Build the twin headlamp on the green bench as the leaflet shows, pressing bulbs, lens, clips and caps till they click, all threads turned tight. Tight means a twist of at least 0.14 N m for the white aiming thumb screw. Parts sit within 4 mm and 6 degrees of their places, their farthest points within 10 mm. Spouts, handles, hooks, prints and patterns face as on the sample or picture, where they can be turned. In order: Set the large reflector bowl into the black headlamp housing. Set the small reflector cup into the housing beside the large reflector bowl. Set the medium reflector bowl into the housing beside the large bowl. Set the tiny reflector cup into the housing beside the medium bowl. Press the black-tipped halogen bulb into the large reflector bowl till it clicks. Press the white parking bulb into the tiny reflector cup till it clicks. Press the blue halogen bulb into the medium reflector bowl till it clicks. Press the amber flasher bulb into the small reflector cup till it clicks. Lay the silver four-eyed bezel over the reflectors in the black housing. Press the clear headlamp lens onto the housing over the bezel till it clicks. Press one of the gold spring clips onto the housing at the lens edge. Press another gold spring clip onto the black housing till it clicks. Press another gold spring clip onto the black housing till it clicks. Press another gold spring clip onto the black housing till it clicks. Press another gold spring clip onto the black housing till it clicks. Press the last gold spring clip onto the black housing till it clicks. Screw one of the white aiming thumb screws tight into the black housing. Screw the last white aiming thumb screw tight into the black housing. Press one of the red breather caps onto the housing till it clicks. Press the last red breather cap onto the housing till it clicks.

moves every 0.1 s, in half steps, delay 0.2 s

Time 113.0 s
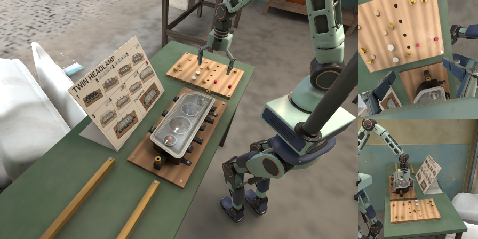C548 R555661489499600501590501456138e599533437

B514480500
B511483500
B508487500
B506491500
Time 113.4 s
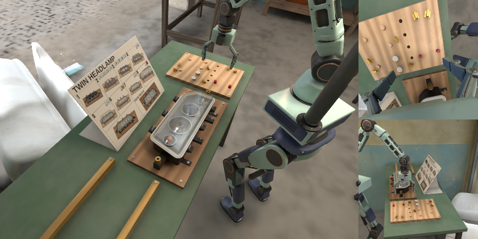C548 R559661497499600501590501456138e604533447

B504495500
hold
hold
hold
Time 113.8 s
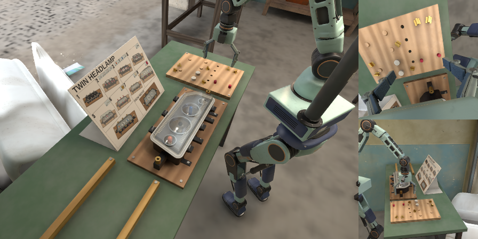C548 R561661500499600501590501456138e605533450

hold
hold
R508502512500486500460
R518504521500470500460
R522506527500464500460
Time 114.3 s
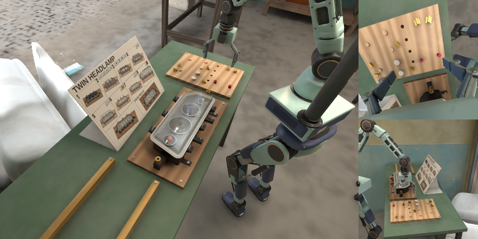C548 R561661500500600501591501459137e605533451

R521506525500464500460
R520506522500464500460
R518506521500464500460
R517508523500464500460
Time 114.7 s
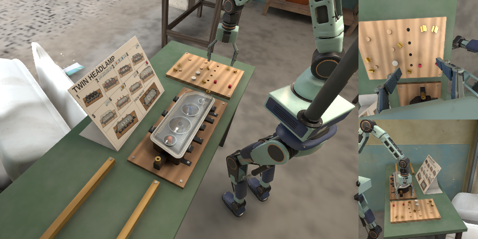C548 R565662505499600501598501482095e607533455

R517508523500462500460
R520508522500464500500
R520508522500464500500
R518510521500462500500
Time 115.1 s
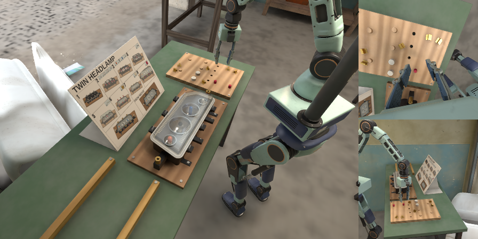C548 R569664510499600501599501510037e609534460

R517510523500462500500
R518510521500464500500
R518512521500464500500
R516512521500464500500
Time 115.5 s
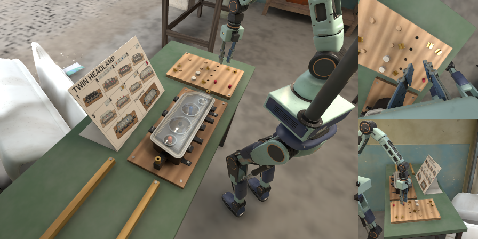C548 R573666515499600501593500537033e611535464

R518512521500464500500
R518512521500464500500
R518514521500464500500
R516516521500462500500
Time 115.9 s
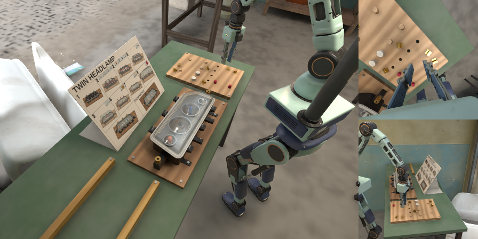C548 R577669520500600500579500561033e613537469

R516516521500464500500
R516516521499464502500
R515516518499462502500
R515520518502462501500
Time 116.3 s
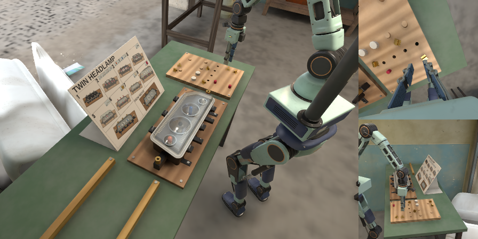C548 R581673525499600500556500583033e615539475

R513524517502466501500
R510526512500472500500
R506526507500480500500
R501516503
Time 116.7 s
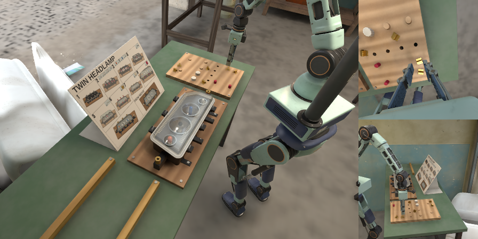C548 R584677528499600500536500593033e617542481

hold
hold
R501500498500500500500
hold
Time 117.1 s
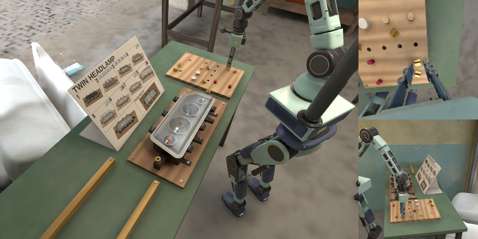C548 R584680529499600500530500595033e617543482

R500500500
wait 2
R499508497501502498500
R499516497501504498500
R499520497
R499518497503502499500
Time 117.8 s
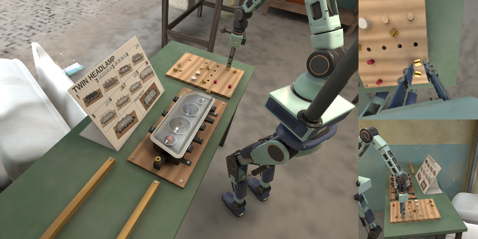C548 R584681528500600501531500595033e616543482

R501512498
R500504500500500500500
hold
hold
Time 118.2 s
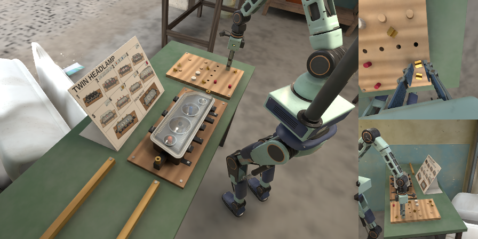C548 R584684528500600502532498595033e614545483

hold
R500500500500500500474
hold
hold
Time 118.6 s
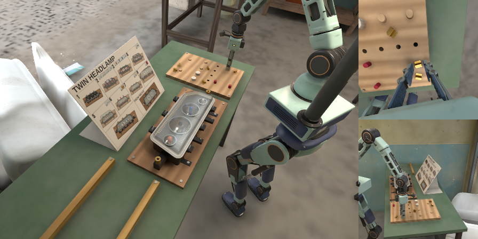C548 R584684528500600501532499595033e614545483

hold
hold
hold
hold
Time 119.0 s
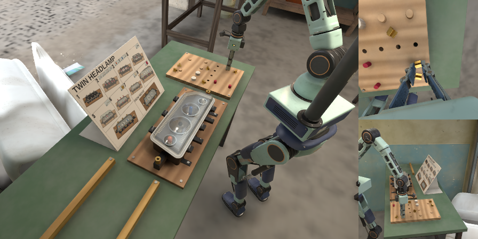C548 R584684528500600501532499595020e614545483

hold
hold
hold
R498476493
R494452483500502500500
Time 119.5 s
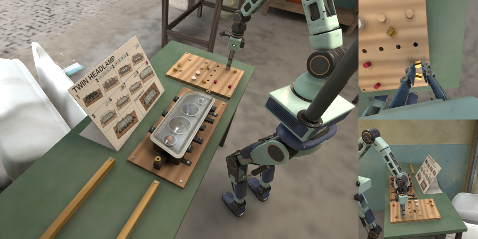C548 R584684528500600501532499595020e614545483

R484438458
R474438431500502500500
R466446413500504500500
R464456406
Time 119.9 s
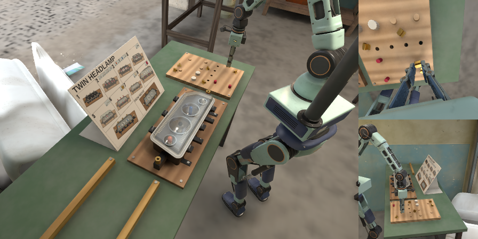C548 R581672519500600502533498594020e617536472

R463466403498502499500
R462472401498504499500
R461476398
R461480398498502499500
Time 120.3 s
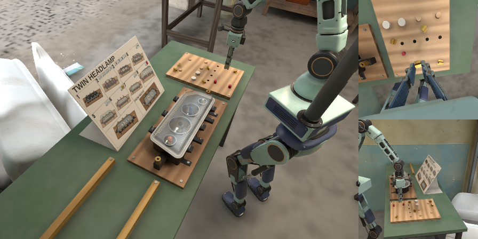C548 R572664498500600502536498593020e618530458

R461482398498502499500
R461484398498504499500
R460486396
R459488397500502500500
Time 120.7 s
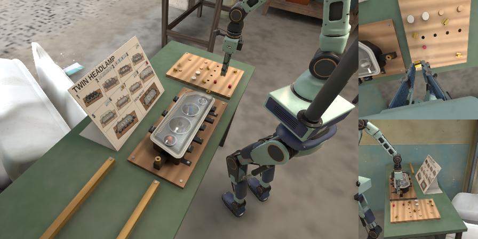C548 R563659473500600502538498592020e619527448

R460490400500504500500
R461492398
R461494398497502501500
R460496396497504501500
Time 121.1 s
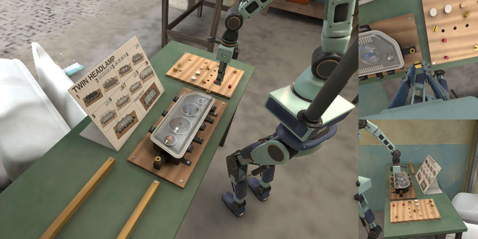C548 R555657453501600502540498592020e617526441

R460498396
R459498397500502500500
R459500397499502502500
R460504396499504502500
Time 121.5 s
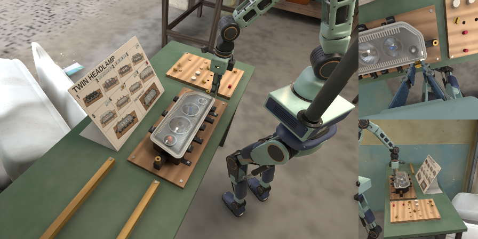C548 R545657428501600502542498591020e611528435

R459508397
R461514403500502500500
R470520421e463524463
R477526440497502501500
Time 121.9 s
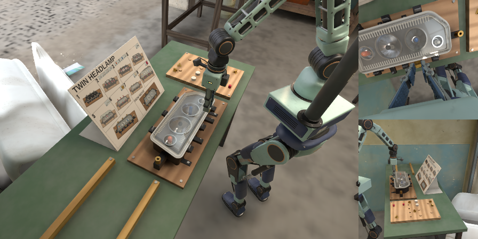C548 R538658409501600502544498590020e602533428

R488530470
R496528492
R500518500
hold
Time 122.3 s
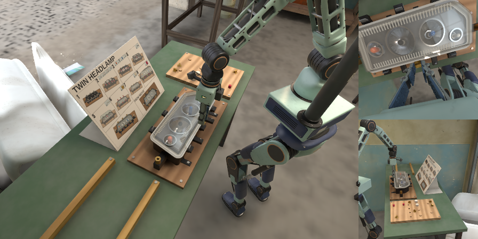C548 R534664400500600501545499589020e596537423

hold
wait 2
R503500499
R504500500497502501500
hold
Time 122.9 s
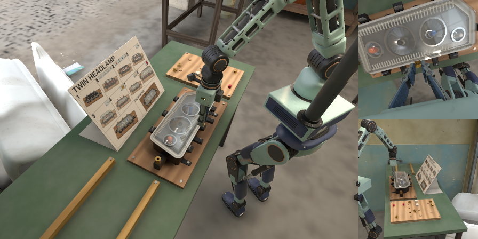C548 R535665400500600501545499589020e596537423

hold
hold
R499500497
R500504496498500499500
R501508498
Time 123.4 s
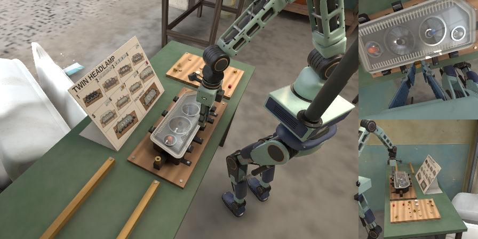C548 R535665400500600500546500589020e596537424

R500510500
R500512500
R500512500
R499512497
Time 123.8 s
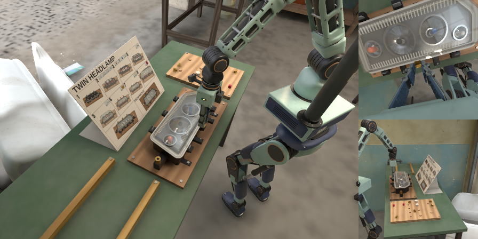C548 R535667400500600499546501589020e595538424

R499516497
R499522497
R499526497
hold
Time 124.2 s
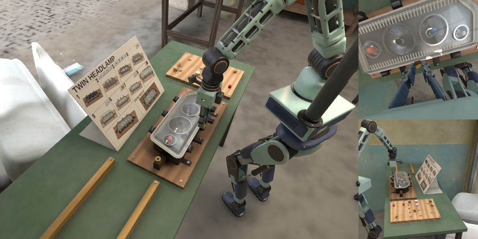C548 R535668400500600499546501589020e594538424

R499524497
hold
hold
R499514497
R499506497
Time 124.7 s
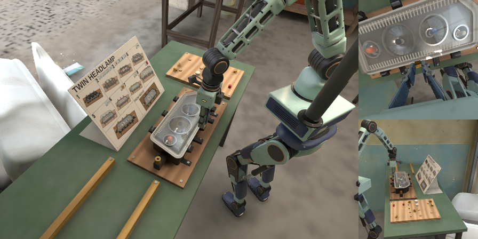C548 R535668400500600500546501589020e594538424

R501502498
R501500498498498499510
R499500497498498499509
R499500497500500500500
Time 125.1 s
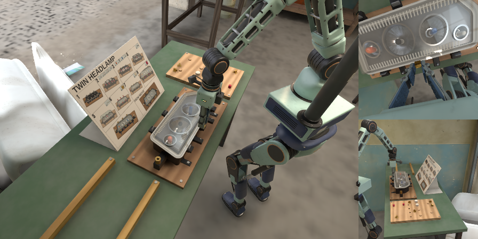C548 R535668400500600499545501589021e595538424

hold
hold
hold
R503474503
R505450510500502500500
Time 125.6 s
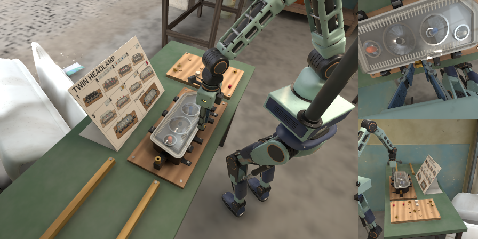C548 R535668400500600499545501589029e595538424

R514440531500504500500
R526444552500506500500
R536456575500506500500
R545470591500508500504
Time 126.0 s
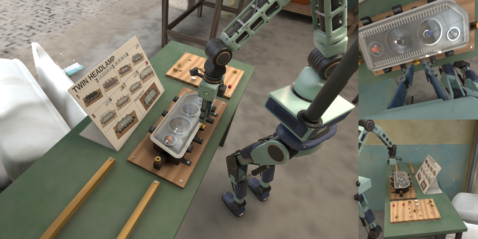C548 R538656406499600499547501588029e604531427

R548484596501508498500
R546494596501506498500
R547502598501506498500
R548506601501508498500
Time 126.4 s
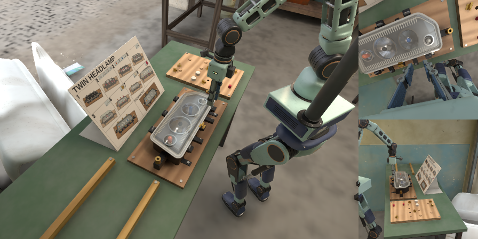C548 R547652424499600499551501586033e616526433

R548510601503508499500
R547512598503506499500
R548514596501506498500
R546516596500508500500
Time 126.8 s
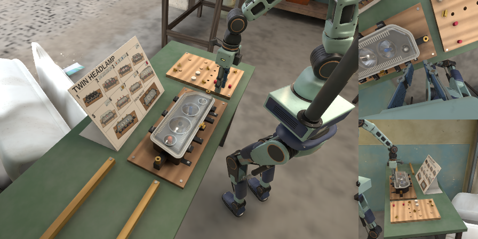C548 R557653445499600499556501583033e622524438

R547520598502508501500
R545522598503508499500
R548524596503506499500
R546524596503506499500
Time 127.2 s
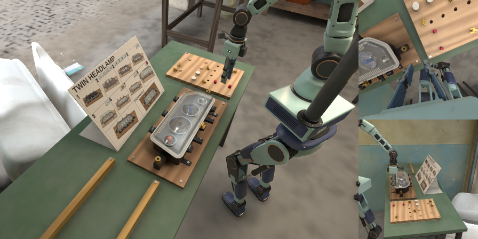C548 R567657467499600499560501580033e624524443

R546526596503508499500
R543528597502508501500
R544530595502506501500
R544532595503506499500
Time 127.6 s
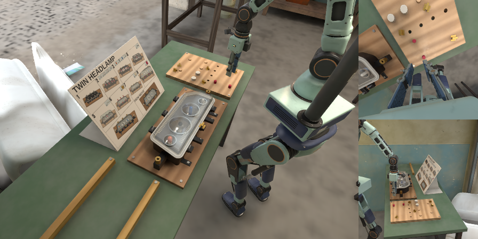C548 R579664490499600500565501576033e621527452

R545534593503508499500
R543538592502508501500
R539540585502506501500
R532540569502506501500
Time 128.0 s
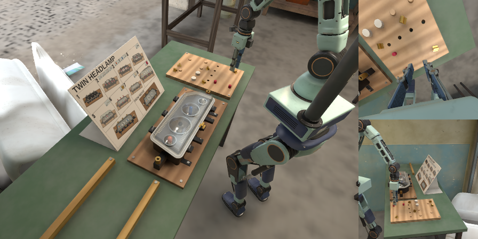C548 R588671511500600500569500572033e619532466

R522536544
R511530521
R502516507
hold
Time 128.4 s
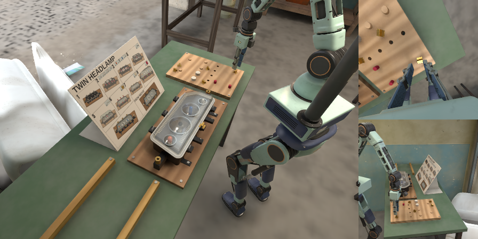C548 R594679522499600501571500571033e618538475

hold
hold
R500500500
hold
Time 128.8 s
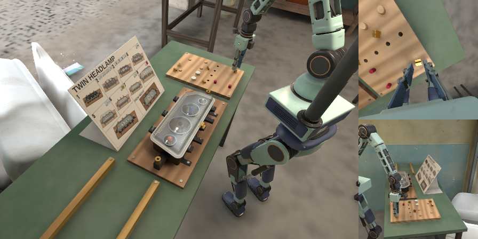C548 R593679522499600501571500571033e618538476

hold
R500510500501502498500
R500518500
R500520500
R500516500
R500510500
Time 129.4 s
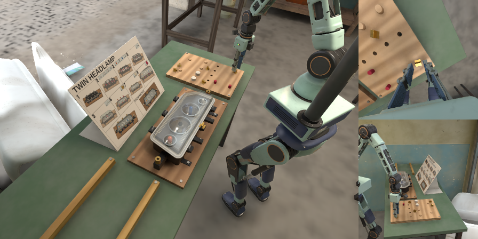C548 R594682522500600501571499570033e616540477

R500506500
hold
hold
R500500500500500500474
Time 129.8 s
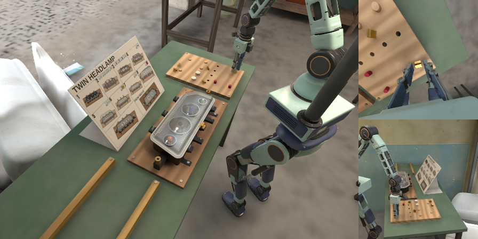C548 R594684522500600502571499570033e615541478

hold
hold
hold
hold
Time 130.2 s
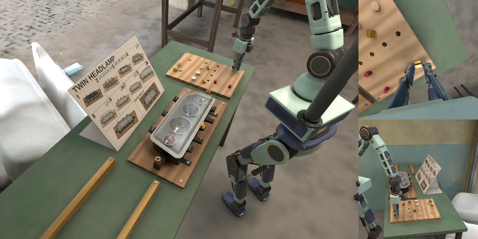C548 R594684522500600502571499570021e615541478

hold
hold
hold
hold
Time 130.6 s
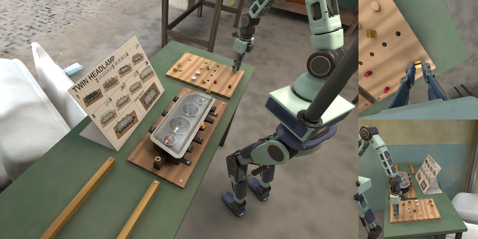C548 R594684522500600502571499570020e615541478

hold
R495482490
R491464478500498500500
R480456456500494500500
R469458435498492499500
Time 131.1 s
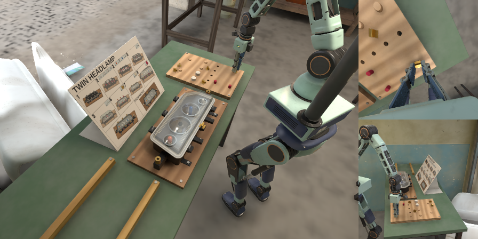C548 R593680520500600502571499570020e616538475

R461460420498492499500
R460462413498492499500
R459466410498490499500
R458470412498490499500
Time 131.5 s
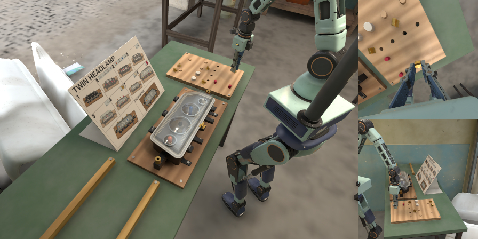C548 R585671504500600502567499575020e618531461

R458472412498492499500
R459472410498492499500
R457474408497490501500
R457476409497490501500
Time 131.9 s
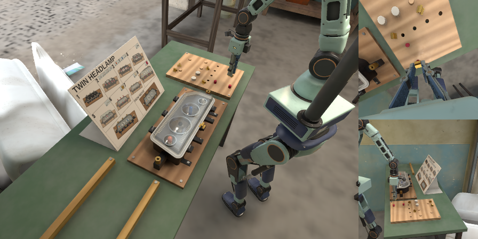C548 R576665484501600501561499579020e620527450

R457478409498492499500
R455478409500492500500
R455480409499490502500
R457482409497490501500
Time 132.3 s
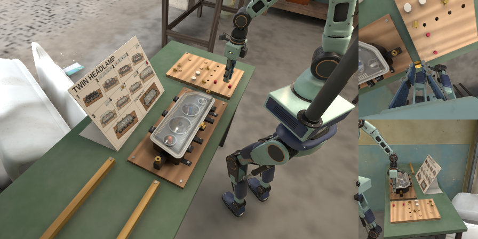C548 R566660464501600501556499583020e621525442

R457486408497492501500
R455490407497492501500
R455496409498490499500
R458504416498490499500e466510477
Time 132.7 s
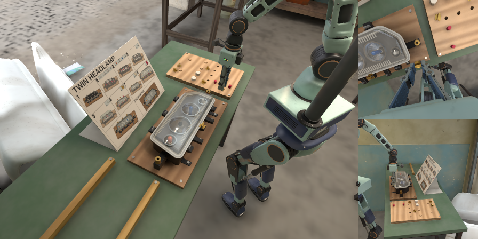C548 R556657443500600500550500586020e619525437

R467518433
R479530454499496502500
R489534479
R496528494
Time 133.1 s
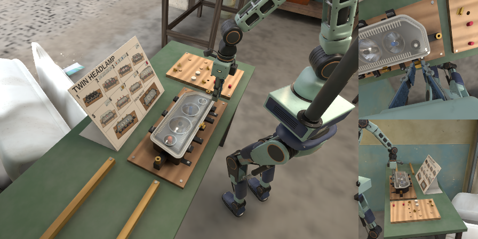C548 R549660429500600500546500589020e611528433

R502516501
hold
R500500500
hold
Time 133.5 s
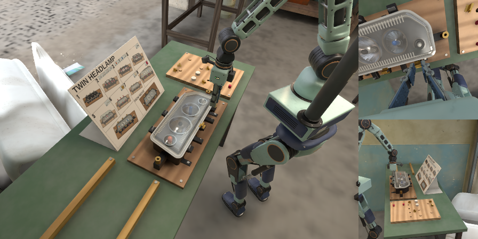C548 R549664428500600500545500589020e608529433

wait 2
R499504502
R497506501
R497508501
R500510500
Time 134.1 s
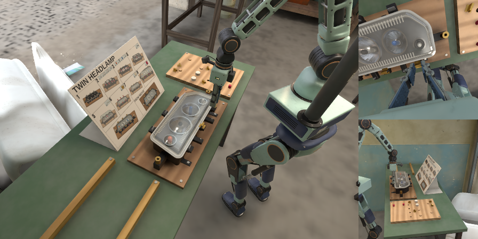C548 R549665428500600500545500589020e608530433

R500512500
R500512500
R500512500
R498510499
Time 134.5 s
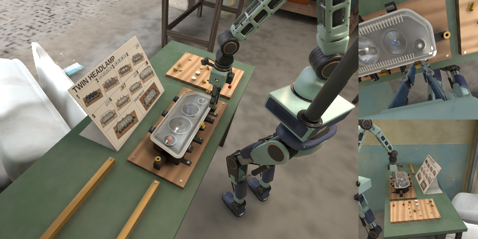C548 R549667428500600500545500589020e606530433

R498512499
R498518499
R498522499
R498526499
